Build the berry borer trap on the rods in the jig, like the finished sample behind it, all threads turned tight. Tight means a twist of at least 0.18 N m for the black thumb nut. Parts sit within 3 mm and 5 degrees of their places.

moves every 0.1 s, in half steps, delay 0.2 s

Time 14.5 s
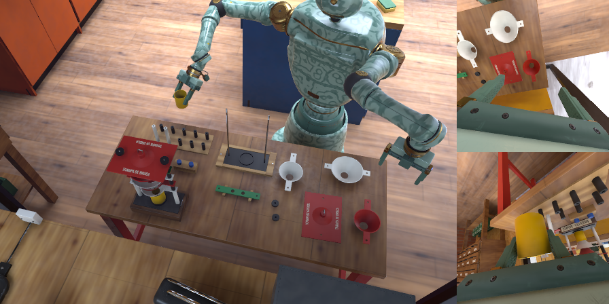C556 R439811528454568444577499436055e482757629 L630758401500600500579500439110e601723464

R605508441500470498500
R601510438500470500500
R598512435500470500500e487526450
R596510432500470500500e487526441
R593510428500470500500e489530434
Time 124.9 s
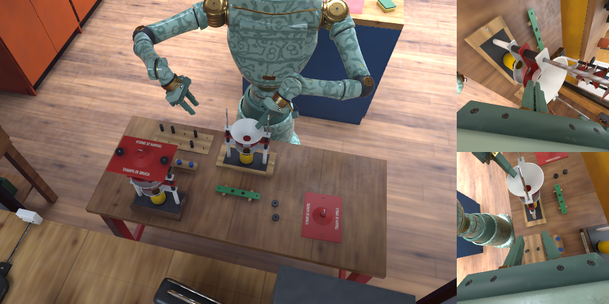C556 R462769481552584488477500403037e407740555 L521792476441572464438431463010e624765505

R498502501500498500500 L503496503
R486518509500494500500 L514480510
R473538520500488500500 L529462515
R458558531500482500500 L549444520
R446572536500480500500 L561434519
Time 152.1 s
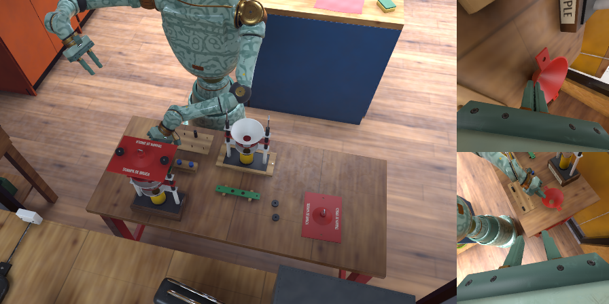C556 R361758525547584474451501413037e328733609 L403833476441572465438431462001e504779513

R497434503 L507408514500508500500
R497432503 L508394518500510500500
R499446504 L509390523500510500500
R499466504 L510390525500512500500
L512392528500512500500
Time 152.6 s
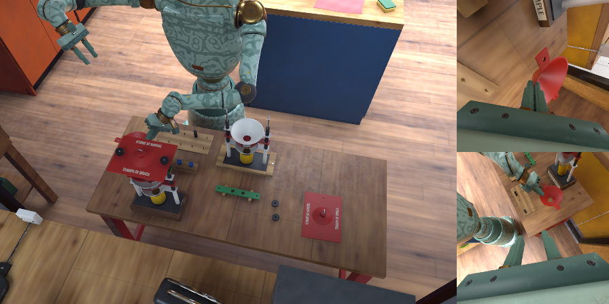C556 R360743525547584474451500413037e328728607 L404811479439572468436431466001e509773508

L512392528500512500500
R502500500 L510392527500512500500
L510390527500512500500
L510390525500512500500
L510392525500512500500
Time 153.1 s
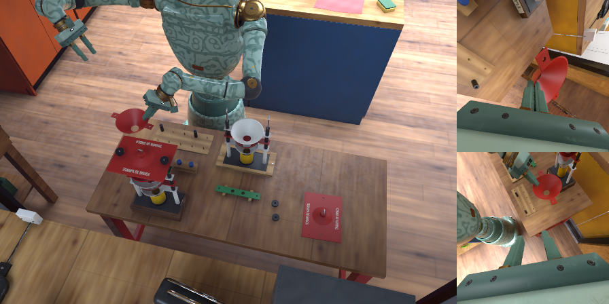C556 R360740526547585474451501413037e329726606 L407783486436572474433431473001e513760501

L510392525500512500500
L509402523502510500500
L508422518502508500500
L505452512
L503478505500502500500
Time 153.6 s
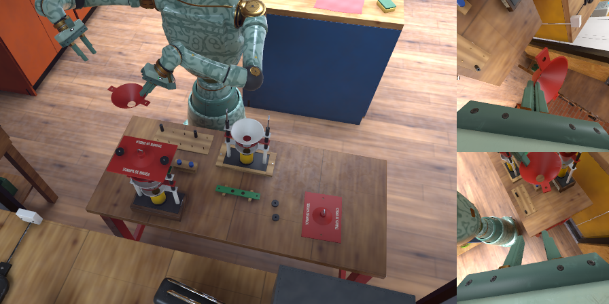C556 R360740526547585474451500413037e329726606 L410756492434572481431431480001e514743496

hold
hold
B500501501
B502504507
B505510520
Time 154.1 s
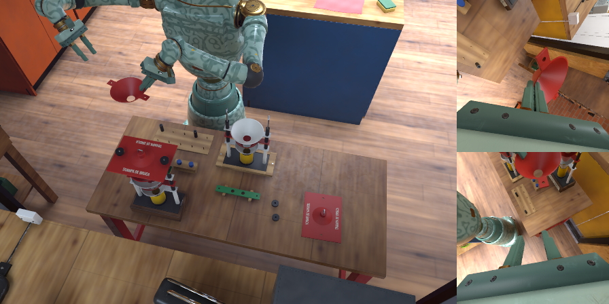C556 R360740526547585474451500413037e329726606 L411752493433572482430431481001e514739496

B509518534
B512526547
B514532558
B515536566
B517539571
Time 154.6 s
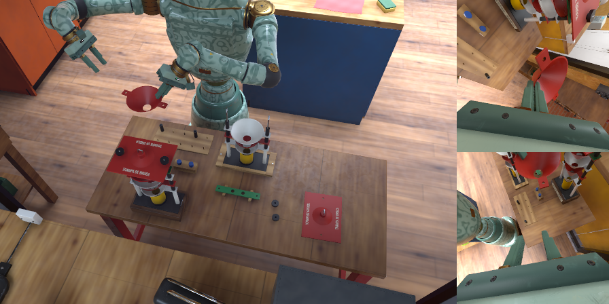C556 R377740507550584480461501408037e335726587 L431752480436573474433431473001e530739494

B517541574
B517541574
B516538570
B515535564
B513530554
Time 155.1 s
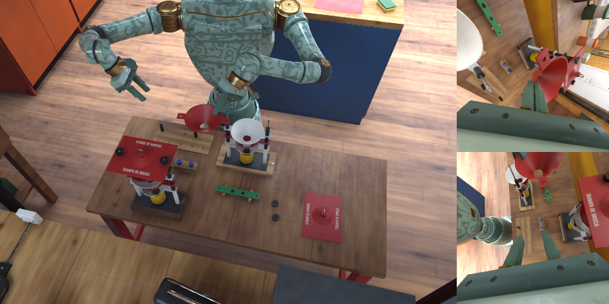C556 R427740471553585494487501401037e364726538 L486752459445572458443431456001e576739500

B511523543
B508516530
B504508515
hold
hold
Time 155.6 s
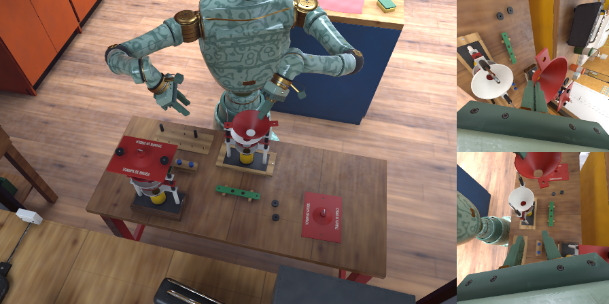C556 R461740456553585503504501400037e391726509 L522752455453572450451431447001e607739511

hold
hold
hold
hold
hold
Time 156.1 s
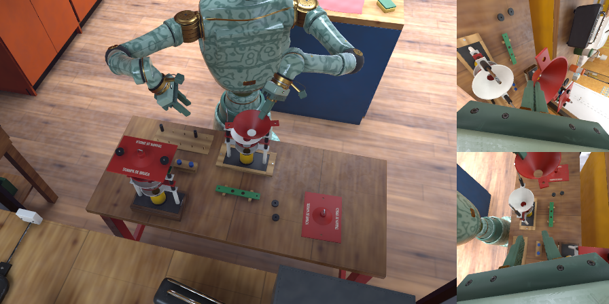C556 R461740456553585503504500400037e392726508 L521752455453572450451431447001e608739512

hold
hold
L499502522500508500500
L496506544500518500500
L495516565500528500500
L495526575500532500500
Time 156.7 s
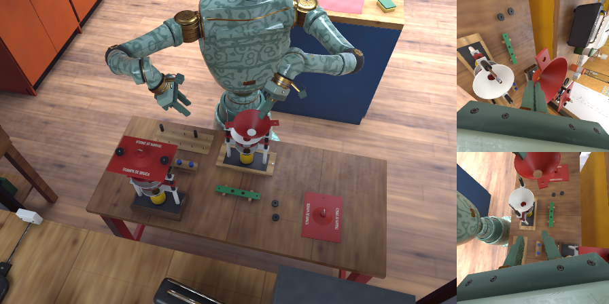C556 R461740456553585503504500400037e392726508 L521752456452573451450431448001e609739512

L495532565500528500500
L495532546500520500500
L496520526
hold
hold
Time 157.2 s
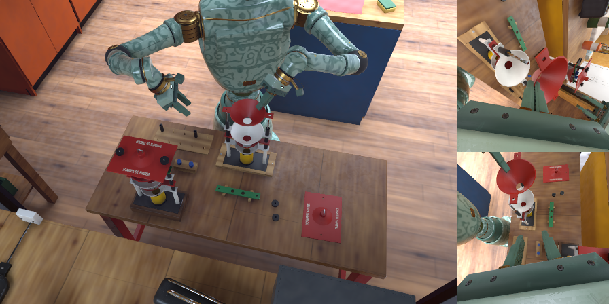C556 R461740456553585503504500400037e392726508 L520759472442572463439431462001e615746517

hold
L504506511500502500500
L506512520
L505512515
L501510506
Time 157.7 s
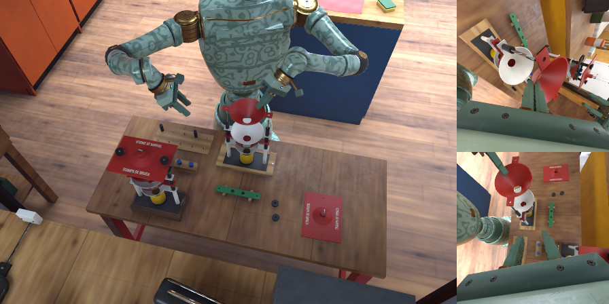C556 R461740456553585503504500400037e392726508 L520761475441573464438431462001e616747518

L498512501
L500514502
hold
L500502502
hold
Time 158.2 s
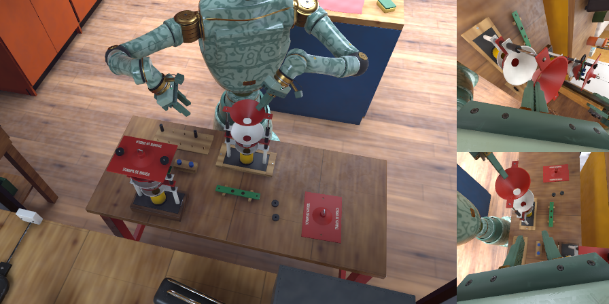C556 R461740456553585503504500400037e392726508 L521764476441573464438431462001e617749519

hold
L502518500
L502538500
L500552500
L500556502
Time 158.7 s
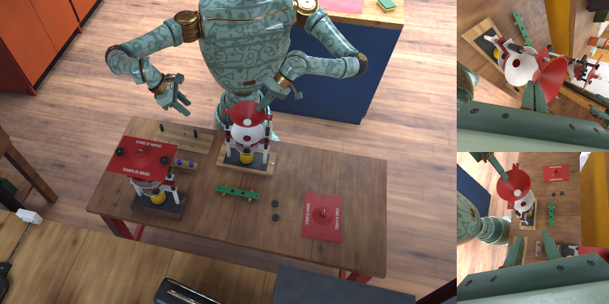C556 R461740456553585503504500400037e392726508 L521767476441573464438431462001e617751520

L501556502
L500538500
L502526500
L500518502
hold
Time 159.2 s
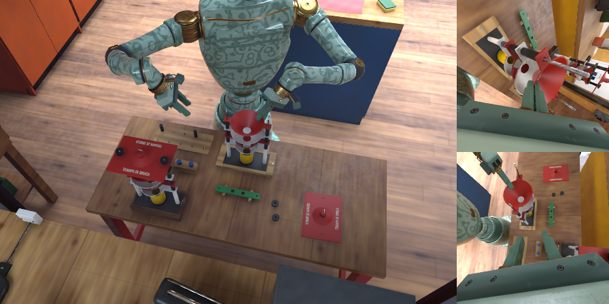C556 R461740456553585503504500400037e392726508 L520779476441572464438431463001e617759523

hold
hold
R500500500500500500512 L500502502502500500523
hold
L500500500
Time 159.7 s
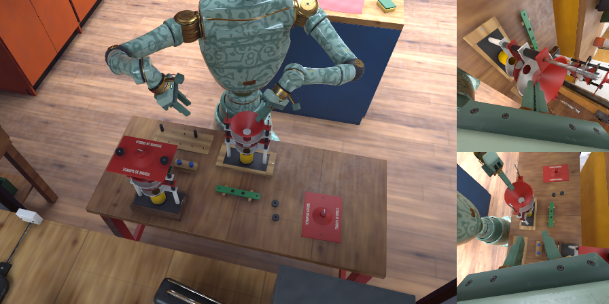C556 R461740456553585503504500400038e392726508 L520781476441572464438431463004e617761524

hold
R502502500 L503496503
R512518493500502502500 L514482510
R525538483501504506500 L527468517
R539556474500508508500 L547466519
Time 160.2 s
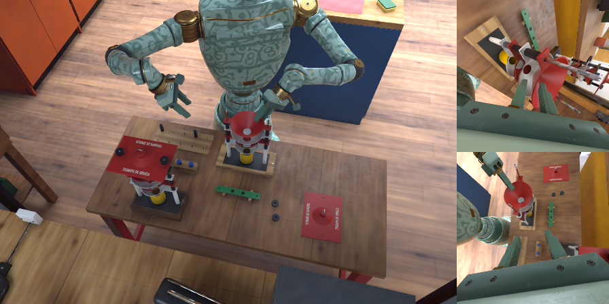C556 R461741456553585502504500400049e392727508 L521781476441573465438431462024e617761524

R549570466500510510500 L565472520
R554576464500510510500 L582482518e560488559
R554578462500510510500 L593494516
R552580463500510510500 L599500515
R547582466500510510500 L600500513
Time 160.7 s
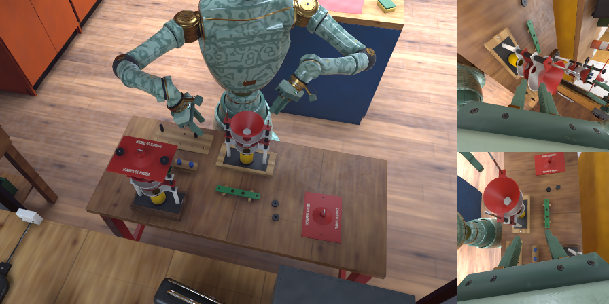C556 R473759448546589499496501400049e399731501 L537774481441572464438431462024e629755533

R544584469498510510500 L596500513
R540586470498510510500 L591500514
R538588470500510508500 L576500510
R538590472500508508500 L554500507
R535594473500508508500 L528500505
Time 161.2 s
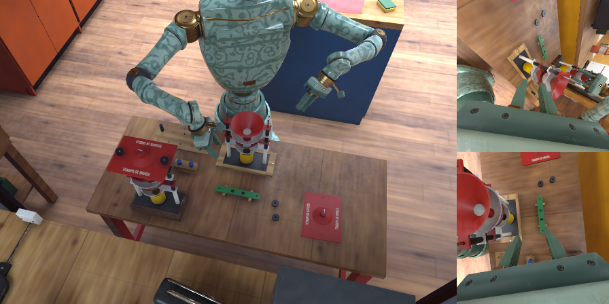C556 R485781439537593496488501401049e411739493 L563774484441572464438431462024e643750554

R532594477501508506500
R530592478499506506500
R527596480499506506500
R525594481501506506500
R523592483501506504500
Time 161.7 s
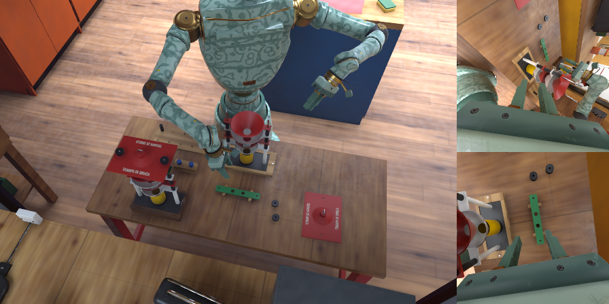C556 R495807433531595495481501402049e424750488 L568774485441573464438431462024e645748560

R518574486499504504500
R513554491
R505528495498502501500
hold
hold
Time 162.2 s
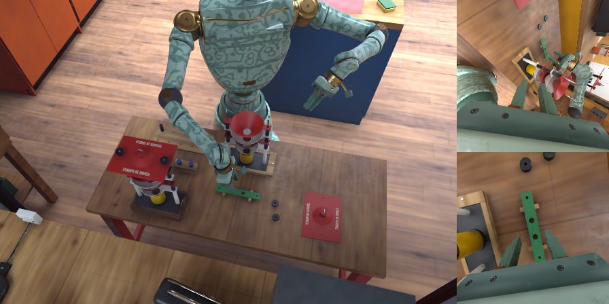C556 R500827429528596495478501402049e438759487 L568774485441573465438431462024e645748560

hold
hold
R504516499
R509536498
R511542498
R509538498
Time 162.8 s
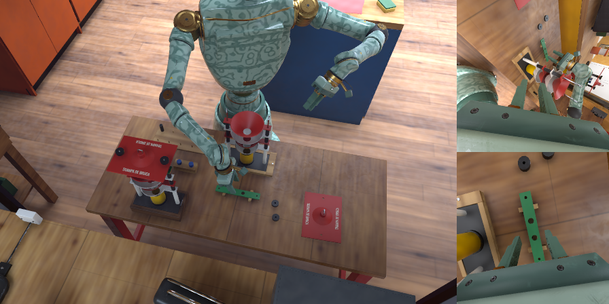C556 R500828429528596494477500403049e439760487 L568774485441573465438431462024e645748560

R509534498500500500500
R508530500
R504518499
R500504500
hold
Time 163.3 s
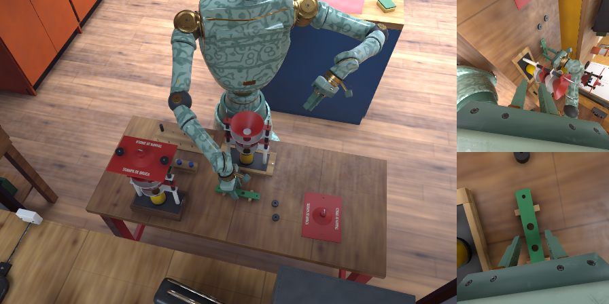C556 R503839428528596494478501403049e446765488 L568774485441573465438431462024e645748560

hold
R500498500500500500472
hold
hold
R500500502
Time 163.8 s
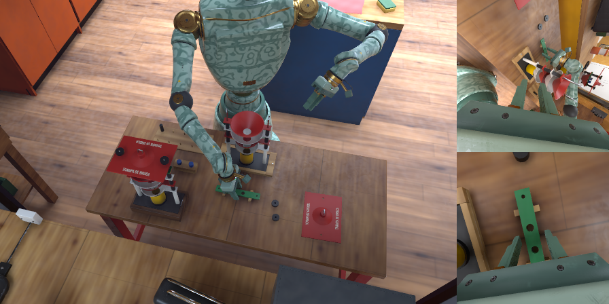C556 R503839428528596494478500403040e447765488 L568774485441573465438431462024e645748560

R500494502
R500472502
R500442500500500500490
R500412502
R499396504
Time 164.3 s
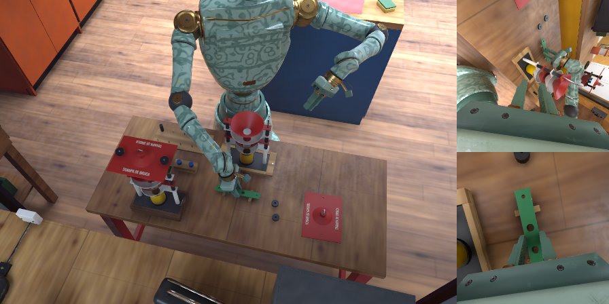C556 R503837428528596494478500403027e445764488 L568774485441573465438431462024e645748560

R500390508
R502388511e474452490
R503386513
R503386513
R503388515
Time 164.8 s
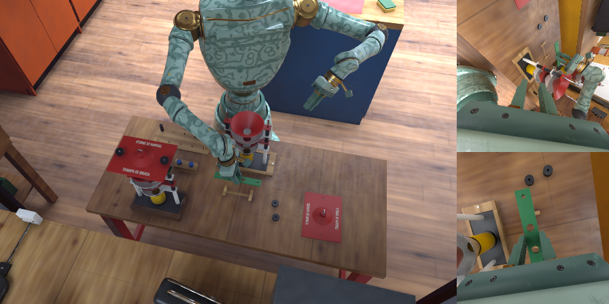C556 R503810429527596494477500403027e436752485 L568774485441573465438431462024e645748560

R504388517
R506388520
R506390520
R505390522
R507390524
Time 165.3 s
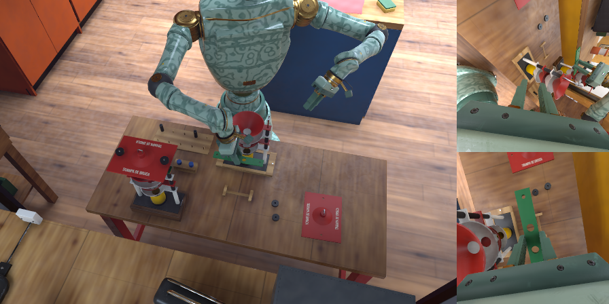C556 R504780433527596494478500403027e432736483 L568774485441573465438431462024e645748560

R508390529
R507392530
R508394535
R509394539
R511400550
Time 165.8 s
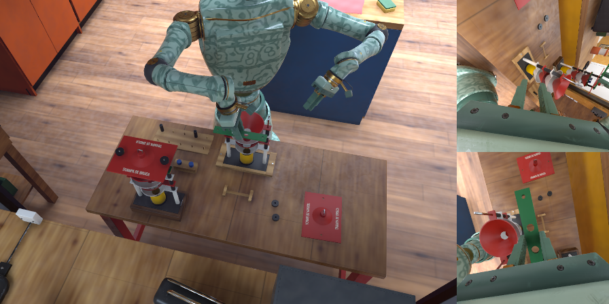C556 R506751440527596494478500403027e433719484 L568774485441573465438431462024e645748560

R513412559e508458510
R517454574e497486505
R519504585
R516552578 L500500500
R514584563
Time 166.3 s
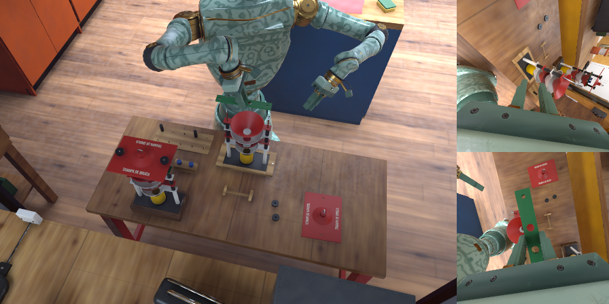C556 R509728455527596494478500403027e434707486 L568774485441573465438431462024e645748560

R513600550
R510598544
R506582534
R504560526
R503532515
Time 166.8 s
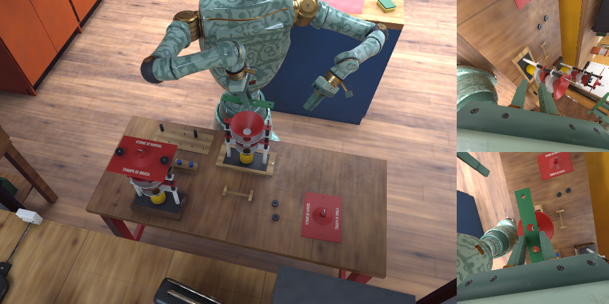C556 R513749471527596494478500403027e429721484 L568774485441573465438431462024e645748560

hold
hold
hold
R497500487
R494500474
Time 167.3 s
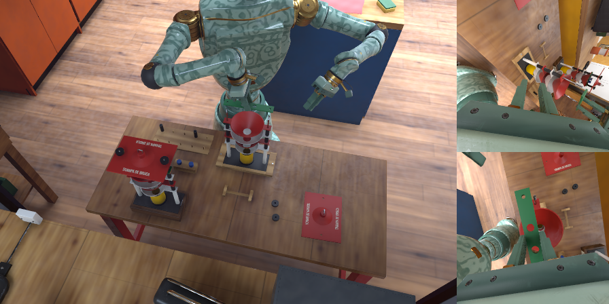C556 R513757475527596494478501403027e428727484 L568774485441573465438431462024e645748560

R494504474
R495510485
R499512494
R500510498
R500512500
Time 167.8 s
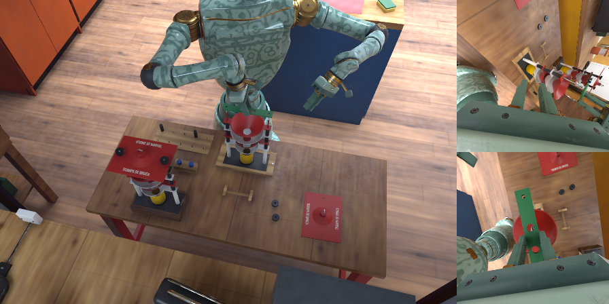C556 R512759470527596494478501403027e428727484 L568774485441573465438431462024e645748560

R500514502
hold
hold
hold
R499486504
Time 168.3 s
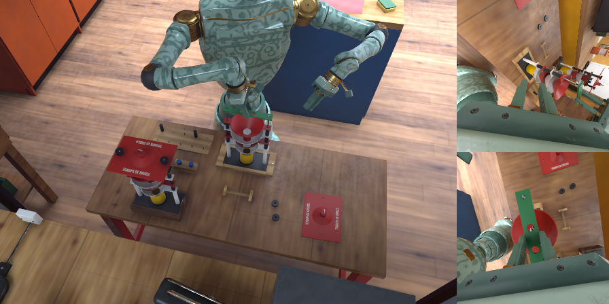C556 R513761469526596494478500402027e428728484 L568774485441573465438431462024e645748560

R500472508
R503474521
R507488532
R505498524
hold
R500498502
